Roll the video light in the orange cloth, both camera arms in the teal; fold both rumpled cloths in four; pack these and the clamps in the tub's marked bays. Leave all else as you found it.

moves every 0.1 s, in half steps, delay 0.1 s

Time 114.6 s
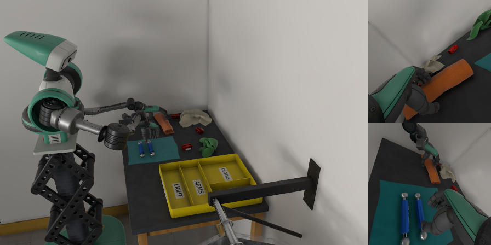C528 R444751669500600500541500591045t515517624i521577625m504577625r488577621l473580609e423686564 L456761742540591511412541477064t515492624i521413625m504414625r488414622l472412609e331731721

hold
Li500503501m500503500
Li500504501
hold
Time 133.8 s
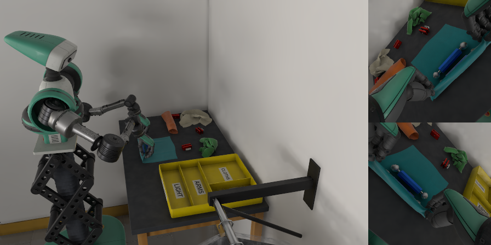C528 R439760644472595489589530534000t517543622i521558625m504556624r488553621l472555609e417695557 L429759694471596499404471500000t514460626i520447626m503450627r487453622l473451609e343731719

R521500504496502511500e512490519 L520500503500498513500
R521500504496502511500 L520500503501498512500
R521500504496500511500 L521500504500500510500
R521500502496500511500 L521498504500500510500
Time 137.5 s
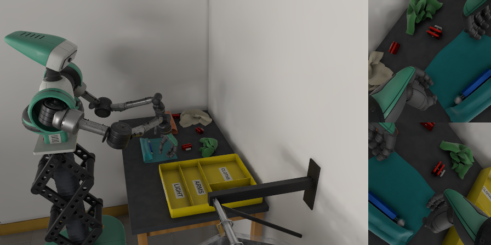C528 R466761649455588483583548530026t515527624i521568625m504567626r487568622l472570609e423692578 L456760699453588499412453498026t515474624i521433626m504433625r487432622l473430609e376721713

R506470501e506484498 L506468501
R503488500e504488499
hold
hold
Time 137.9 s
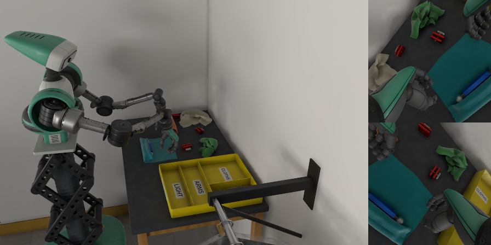C528 R467755650455588483583548530026t515527624i521568625m504567626r487568622l472570609e424689578 L457755700453588499412453498026t515474624i521433626m504433625r487432622l473430609e378719713

hold
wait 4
R486498498502500493500t500505500i500496500m500495500r500494500l500495500 L486500498500500493500t500495500i500506500m500505500r500506500l500505500
R472498493505500484500 L471500494501500484500
R456496488508500477500i500496500m500494500r500494500l500494500 L454500492500500477500t500495500i500506500m500506500r500506500l500505500
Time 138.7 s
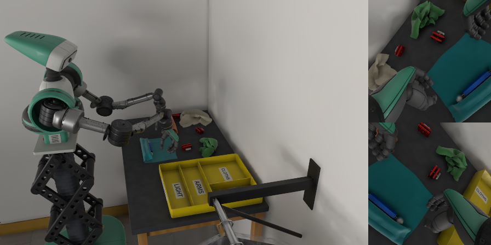C528 R467755650457589484583546530024t515528624i521567625m504566626r487566622l472569609e424689577 L457755699455589499411455498024t515473624i521434626m504434626r487433622l472431609e377720713

R445496486511498474500t500504500i500496500m500494500r500494500l501494500 L447498492502500473500t500496500i500506500m500506500r500506500l500505500
R440496487512498473500i500496500m500494500l501494500 L442500493501500472500t500496500i500505500m500506500r500505500l500505500
R442500486512498473500t500503500i500496500 L444502492501502472500t500496500l500505500
R445500486511498474500t500504500i500496500l500498500 L445504494501502472500m500501500
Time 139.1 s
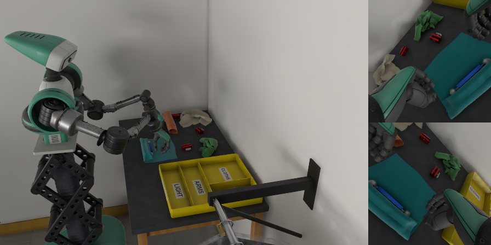C528 R458755647474596490590528533012t515533624i521561625m504558626r487558622l473561609e421691563 L447755698472596499404472498010t515467624i521442626m504442626r487442622l473439609e360728717

R445504486511500474500t500502500i500499500e481508454 L445508494501500472500t500495499i500504499m500502499l500501500
R446512488511500474500t500508498i500496499m500497499 L447514492500500473500t499499500i500501500m500500499
R449518488510500477500t500501500i500499500m500499500 L450520493501500474500t499499500
R460518490507500482500t500507498i500496499m500498499 L459518496500500480500i500498500m500499500
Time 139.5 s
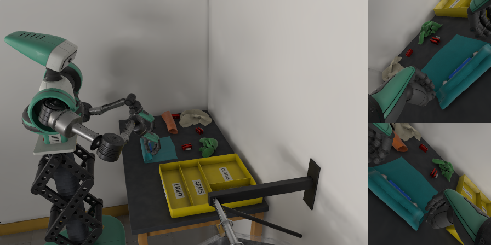C528 R448756645493600497593508535004t516537624i521558625m504556625r487557622l473559609e417693553 L437756696492600500400492498002t515462624i521445625m504444625r487443622l473441609e340732720

R471514492505500486500t499498501i500500501m500502500 L472514496500500487500m500500501
R486508495 L486508498501500494500
R496504498
L500502500500500500500
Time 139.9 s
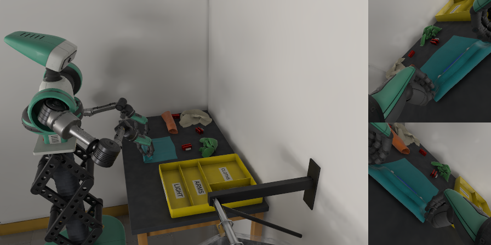C528 R442759644503600501594496535002t515539624i521556626m504556625r487557622l473559609e414696549 L431759695502600500400502498004t515463624i521444625m504444625r487443622l473441609e327731720

Rt500499500
hold
R501506502 L500506500
R502520503 L503518500
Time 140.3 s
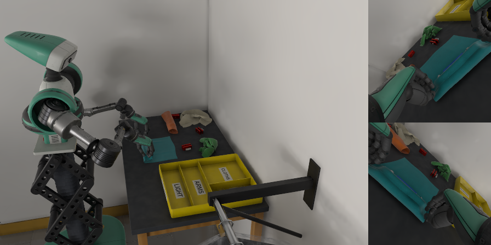C528 R442759644503600501594497535004t515537624i521556626m504557625r487557622l473559609e414696549 L431759695502600500400502498004t515463624i521444625m504444626r487443622l473441609e327731720

R504530502 L504530502
R505534504 L504532502
R504526502501498502500 L503526500
hold
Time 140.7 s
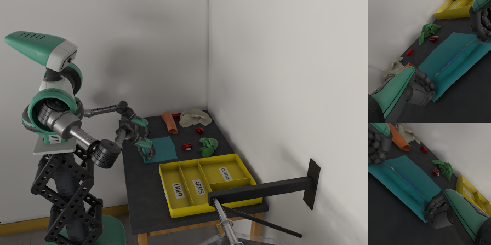C528 R443764644503600501594497535004t515537624i521556626m504557625r487557622l473559609e413699551 L432764696502600500400502498004t515463624i521444625m504444626r487443622l473441609e326731719

L500504500502502499500
R500500500
L500500500500500500500
hold
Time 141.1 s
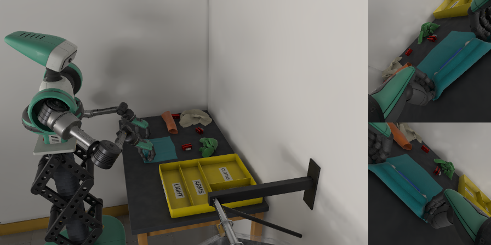C528 R443766644502600501593498536004t515537624i521556626m504557625r487557622l473559609e413699551 L432766696503600500400503499004t515463624i521444625m504444626r487443622l473441609e326731719

L500500500
R500502500 L500502500
R500504500 L500504500
R500504500 L500504500
R500504500
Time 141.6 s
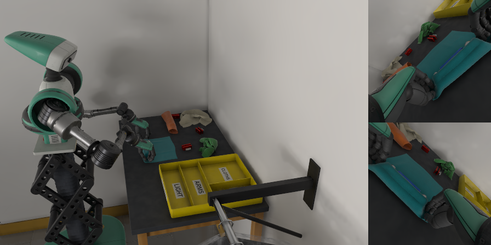C528 R443766644502600501593498536004t515537624i521556626m504557625r487557622l473559609e413699551 L432766696503600500400503499004t515463624i521444625m504444626r487443622l473441609e326732719

R499504498 L500502500
hold
L500502500
hold
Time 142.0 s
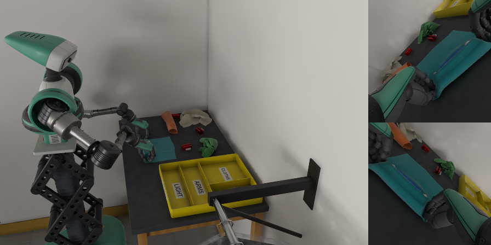C528 R443767644502600501593497536004t515538624i521556626m504557625r487557622l473559609e413700551 L432767696503600500400503499004t515463624i521444625m504444626r487443622l473441609e326732719

Rt500499501i500500499
hold
R503502500t500493500i500507499m500506500r500505500l500506500 L501502502t500506500i499493501m500494500r500494500l500494500
R504502502t500485500i500513500m500511500r500509500l499510500 L503502500t500512500i499486500m500488499r501491499l500491500
R505502504t500477499i500516500m500515500r501510499l500515500 L506502501t500517500i499478500m500486500r500487500l498485500
R507502502t500472499i500518501m500516500r501513500l501514500 L508502501t500521500i499473499m500484500r500485500l499483500
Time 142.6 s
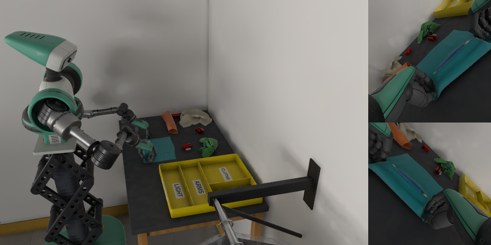C528 R443767644502600501593498536014t516533624i521562624m504562625r487562622l472564610e413700551 L432767696503600500400503499013t515467624i520439625m504438625r487438622l473436609e326732719

R506502501t499471497i500520500m500516500r500515500l500517500 Lt500524499i499474497m500484500r500482500l500483500
R506502501t499476497i500517499r500513500 L506500501t500521499i501491500
R504502502i500509500r500509500l500507499 L506502501t500515498i501502501
R505500504t500495499i500499500r500505500 L506502501t500508499i501507502
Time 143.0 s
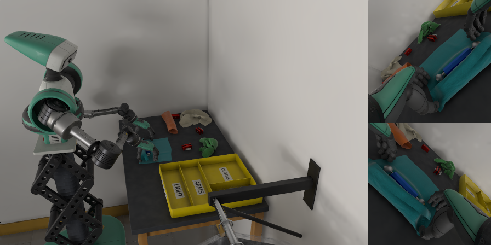C528 R444768645502600501593498536067t516501622i521586625m504582625r488579622l472584610e413700552 L434767696502600500400502499064t515493624i520409624m504419625r488418622l472415609e327732719

R505502504t499505502i500495501 L506500501t500502500
R507502502t500509503 L507500500m500501500r500502500l500501500
R507504502t500509503 L507502500t500488502i500505500m500503500r500505500l500505500
R508504501 L507502500t500478501i500509500m500505500
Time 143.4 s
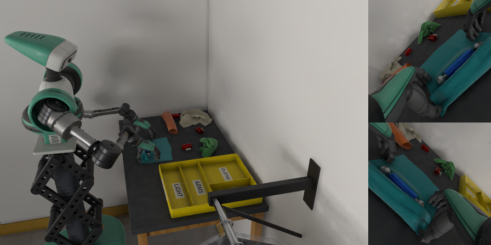C528 R445768645502600501593498536070t515499623i521584625m504583625r488584622l472586609e413700552 L435767696502600500400502499067t516499623i521416626m504417625r488417621l472415609e329732719

R508504501499500498500t500507501 L506502501t499497501i500499500m500498500r500498500l500498500
R508504501t500507500 L507504502t500499500i500496500
R508504501t500507500 L508504501t500504500
R508504501t500507500 L507504500l500499500
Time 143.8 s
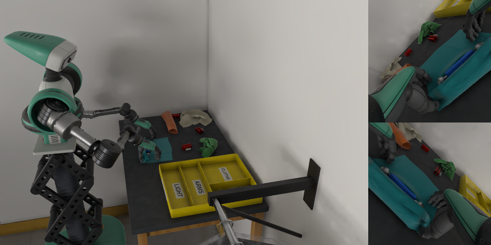C528 R446767646502600501593498536066t515503624i521584626m504583625r488584622l472586609e414700553 L436767696502600500400502499056t515489625i521418626m504418625r488418621l472415609e330732718

R508502501t500508501i500497500m500498500r500496500l500496500 L506504501
Rt501516500i500492500m500495500r500493500l500493500 L506502501
R508504501t500504500i500499500m500499500r500499500l500499500 L507502500
R508504501i500503500m500502500r500504500l500504500 L507504500t499498499
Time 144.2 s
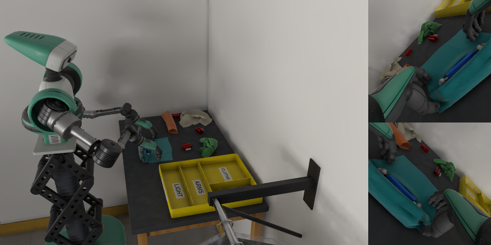C528 R448767646502600501593498536055t515510624i521580626m504581625r488580622l473582609e414699553 L437767696502600500400502499060t515492625i521417626m504416625r488417621l472414609e331732718

R508504501t500497500 L507502500t499497499
R506504501m500502500 L506502501
R506504501 L506502501t500497500
hold
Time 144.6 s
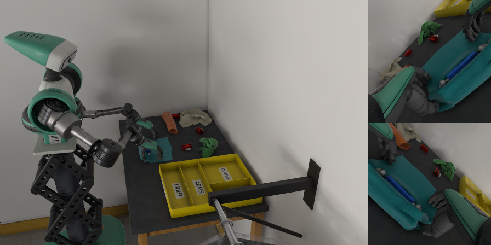C528 R449767646502600501593498536059t515509624i521583626m504583625r488584622l472586609e414699554 L439767696502600500400502499059t515490624i521417626m504416625r488417621l472414609e332733718

hold
Lt500498501
Rt499503500
hold
Rr500499500l500499500 Lr500501500
R500502497t500507500i500495500m500495500r500495500l500494500 L500502500t500495500i500505500m500505500r500505500l500505500
R498500494t500506500 L497500500
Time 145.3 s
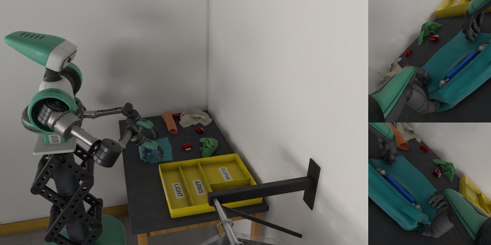C528 R449767646502600501593498536059t515509624i521583626m504583625r488583622l472585609e414699554 L439767696502600500400502499058t515490625i521417626m504416625r488417621l472414609e333733718

R496500491t500506500i500495500m500495500r500495500l500494500 L497498500i500505500m500505500r500505500l500504500
R496500491t499505500i500495500m500495500r500495500l500494500 L496496501t500496500i500505500m500505500r500505500l500504500
R496498491t499504500i500495500m500495500r500495500l500494500 L494496499t500496500i500505500m500505500r500505500l500504500
R496496491t499504500i500494500m500495500r500495500l500494500 L494496499t500496500i500505500m500505500r500505500l500504500
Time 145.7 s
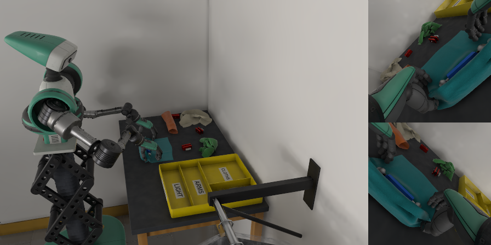C528 R449767645502600501593498536045t516516624i521576626m504576625r488576622l472576609e414699553 L438767696502600500400502499046t515485625i521424626m504424625r488424621l472421609e332732718

R495496494t499504500i500494500m500495500r500495500l500495500 L496496498t500495500i500506500m500505500r500505500l500504500
R495498496t500504500i500494500m500495500r500495500l500495500 L496496498t500495500i500506500m500505500r500505500l500505500
R494500499t500504500i500494500m500495500r500495500l500495500 L496498498t500495500i500506500m500505500r500505500l500505500
R494500499t500504500i500494500m500495500r500495500l500495500 L494500499t500495500i500506500m500505500r500505500l500505500
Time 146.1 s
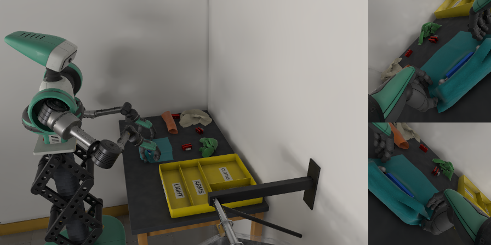C528 R448767644502600501593497536035t515520624i521569626m504570625r488571622l472570609e413699551 L437766696503600500400503499035t515480625i521430626m504429625r488430621l473426609e331732718

R494498499t500504500i500494500m500495500r500495500l500495500 Lt500495500i500506500m500505500r500505500l500505500
R493498498t500504500i500494500m500495500r500495500l500495500 L496500501t500495500i500506500m500505500r500505500l500505500
R493500498t500505500i500494500m500495500r500495500l500495500 L494500499t500494500i500506500m500505500r500505500l500505500
R494500499t500505500i500494500m500495500r500495500l500495500 Lt500494500i500506500m500505500r500505500l500505500
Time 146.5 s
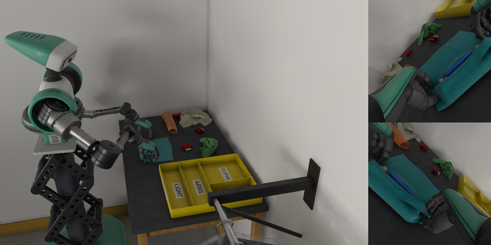C528 R446766643502600501593497536022t515525624i521561626m504563625r488564622l472563609e413699551 L436766696503600500400503499021t515473625i521439626m504436625r488437621l473433609e330732718

R494500499t500505500i500494500m500495500r500495500l500495500 L496500498t500494500i500506500m500505500r500505500l500505500
R494500499t500505500i500493500m500495500r500495500l501495500 L494500499t500494500i500507500m500505500r500505500l500505500
R493500498t500505500i500493499m500495500r500495500l501495500 L494500499t500494499i500507499m500505500r500505500l500505500
R494500499t500505500i500492498m500495500r500495500l500495500 L494498499t500494500i500507499m500505500r500505500l500505500
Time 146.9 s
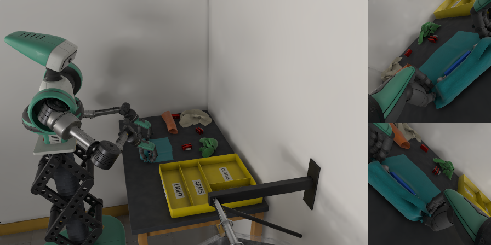C528 R445767643502600501593497536009t515531624i521553626m504557625r488557622l472557609e412699550 L435766696503600500400503499006t515466625i521446626m504443625r488443622l473439609e330732718

R494500499t500505500m500495500r500495500l500495500 Lt500495500i500506499m500505500r500505500l500506500
R493500500t500506500m500495500r500495500l500495500 L497500500t500495500m500505500r500505500l500506500
Rt500507500m500495500r500494500 L497500500t500493500m500505500r500505500l500506500
Rt500508499m500495500r500495500 Lt500496499i500502500m500505500r500505500l500505500
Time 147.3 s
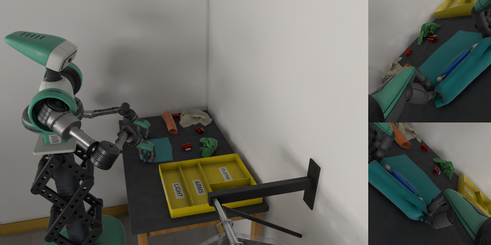C528 R444767643502600501593497536001t515534625i521550626m504551626r488551622l472551609e412700550 L435766695503600500400503499000t515464626i521450625m504449625r488449622l472447610e329732718

Rt500506498i500497499m500499499l500499500 Lt500490497i500505498m500501499
Rt501513496i499493497m500497498 Lt501483494i499509496m501502498
Rt502520493i499489495m500495497 Lt502478492i498513495m501503498
Rt502522492i498487495m501494497
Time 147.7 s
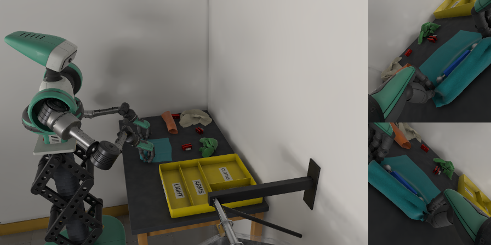C528 R444767643502600501593497536000t515536625i521551626m504549625r488547622l472549609e412700550 L434766695503600500400503499000t514461625i522449626m504452624r488453622l473451610e328732718

hold
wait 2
R499500498
R499498498 L500498500
R500494500500500503500 L500492500500500503500
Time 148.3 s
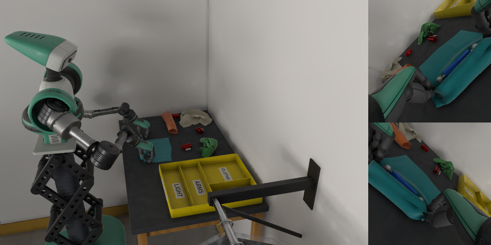C528 R444767643502600501593497536000t514537625i520551626m505548625r488547622l472549609e412700550 L434766695503600500400503499000t513460625i520450626m505453624r488453622l473451610e329732718

R503488500498500507500 L501488502499500506500
R504484502497502510500 L502484503500500510500
R504484502496502511500 L504484502501500512500
R507484502496500511500 L506484501500500513500
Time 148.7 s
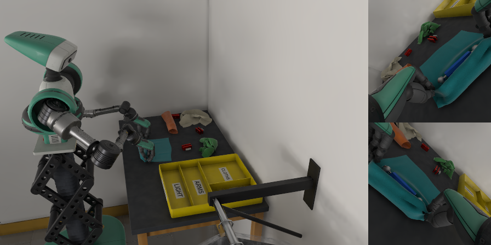C528 R444765643499600500594501535000t514537625i520551626m505548625r488547622l472549609e413699550 L434764696499600500400499499000t513460625i520450626m505453624r488453622l473451610e331732719

R508486501494500512500 L507486500498500514500
R514486502494500515500 L513486500499500516500
R515488504494500515500e515482514 L516488501499500516500
R515490504497500512500 L514490502500500513500
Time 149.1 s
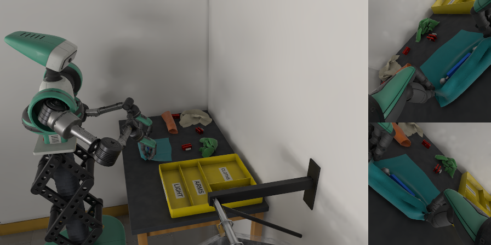C528 R445762643490599496593511535000t514537625i520551626m505548625r488547622l472549609e415697552 L436762696489599500401489499000t513460625i520450626m505453624r488453622l473451610e338732719

R511494502498500507500 L508494501500500507500
hold
hold
hold
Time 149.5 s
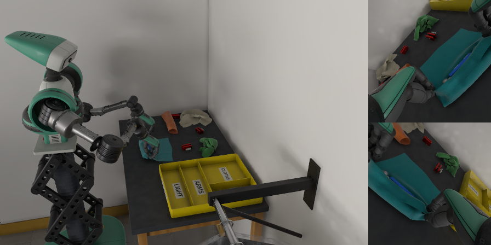C528 R447761644484598494592517535000t514537625i520551626m505548625r488547622l472549609e417695554 L437760696483599500401483499000t513460625i520450626m505453624r488453622l473451610e344731719

hold
hold
R504500502500500503500 L504500502500500503500
R510500503498500504500 L510500503499500506500
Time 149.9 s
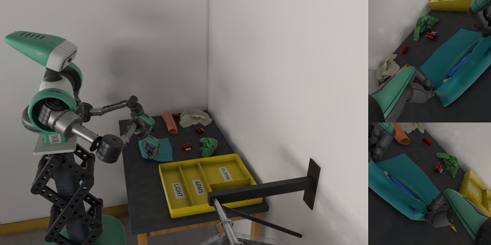C528 R447761644484599494592517535000t514537625i520551626m505548625r488547622l472549609e417695554 L437760696483599500401483499000t513460625i520450626m505453624r488453622l473451610e343731719

R514500505498500507500 L515500504499500508500
R515502504498500507500 L518502504499500508500
R515502504498500507500 L517502502500500507500
R514502502498500507500 L514502502500500507500
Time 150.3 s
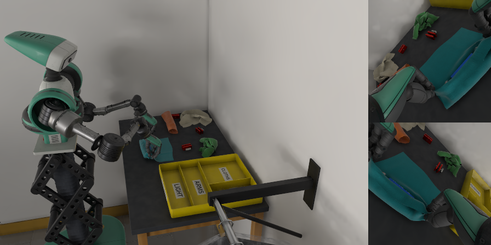C528 R450761645479598492591522534000t514537625i520551626m505548625r488547622l472549609e418694556 L440761697478597499403478499000t513460625i520450626m505453624r488453622l473451610e348731718

R511504502 L512504503500500507500
R511508502498500504500 L512508503
R510512503498500504500 L511512502500500503500
R511512502 L511514502500500503500
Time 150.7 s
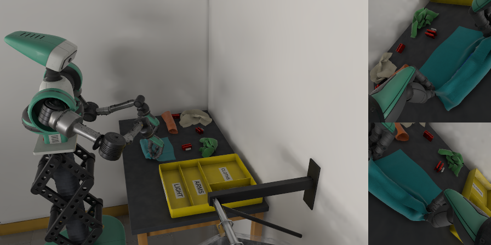C528 R452762645476597491590526534000t514537625i520551626m505548625r488547622l472549609e419694559 L443762697474597500403474499000t513460625i520450626m505453624r488453622l473451610e353730718

R507510502500500503500 L508512501500500503500
R504508499 L504510502
hold
R500502500
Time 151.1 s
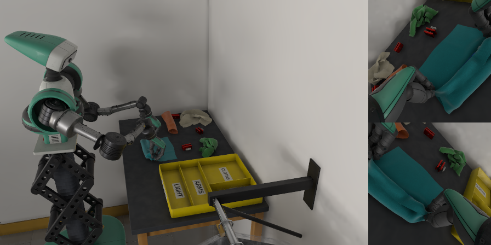C528 R453764645474596491590528534000t514537625i520551626m505548625r488547622l472549609e419695560 L444764698472596499404472499000t513460625i520450626m505453624r488453622l473451610e354730717

hold
R500500500
hold
Rt503518493i500490496m500497498r500502500l500502500 Lt503482493i500510496m500500499r500498500l499499500
R503500500t502507497i501500499m499506500r499508500l499507501 L503500500t502495497i501500499m499492500r499492500l499494500
R506500501t501494499i501513501m499516501r499518500l499516501 L506500501t502508499i500487501m499481503r499482500l499485500
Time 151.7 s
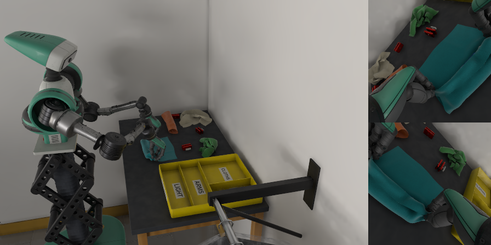C528 R453765645474596491590528534000t514537625i520550626m505548625r488547622l472549609e419695560 L444764698472596499404472499000t514460625i521450626m505452624r488453622l472450609e354730717

R507500502t501490500i500517501m500513500r500514500l500518500 L507498500t501512499i499483501m500486500r500485500l500483500
R507498502t501488500i500518499m500512500r501509499 L508498501t502514500i499481499m500489500
R507498502t500493500i500509499r501506500l501506499 L507498502t500508501i500491499r501494500l501493500
R506496501t500498500i500502499m500504500 L506496501
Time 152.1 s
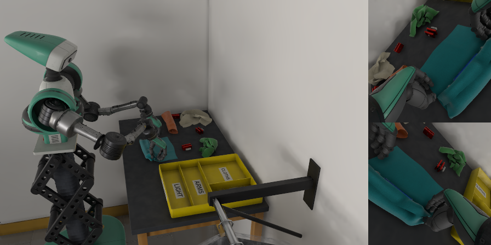C528 R455765645474596490590528534022t515528625i521565626m504563625r487563622l472568610e419695561 L446764698472596500404472499021t515471624i521435626m504436625r487436622l472433610e355730717

R506494501 L506494501i500501500r500497500
R508492501t500501500 L507492500t500499500i500501500
R508488501 L508488501
R507480502 L508480501
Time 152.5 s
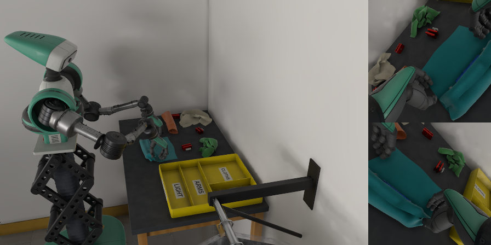C528 R456764646474596491590528534027t515526624i521568625m504567625r488568622l472570609e419695561 L447763698472596500404472499027t515474625i521432625m504433625r488432622l473430610e357729717

R507472502 L508472501
R511466502 L508466501
R514464502 L511464502
R511472502e507482502 L511472502
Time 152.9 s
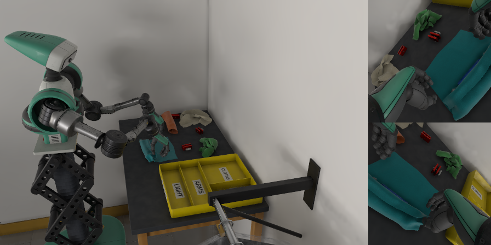C528 R458759646474596491590528534026t515526624i521568625m504567625r488568622l472570609e420693562 L449759698472596500404472499026t515474625i521432625m504433625r488432622l473430610e360728717

L506486501
hold
L498500501
hold
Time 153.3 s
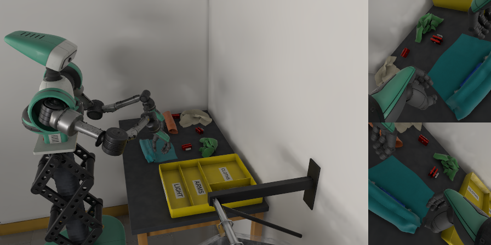C528 R459755646474596491590528534026t515526624i521568625m504567625r488568622l472570609e421691562 L450755699472596500404472499026t515474625i521432625m504433625r488432622l473430610e362727717

R501498502t500499500i500501500m500501500r500501500l500501500 L503498500t500501500i500499500m500499500r500499500l500499500
R512498506502496496500 L512500499499500496500
R526500511503492490500 L520500497500502490500m500499500
R536502515506488485500 L528504497501506484500
R542506519508484481500 L533506498501508482500
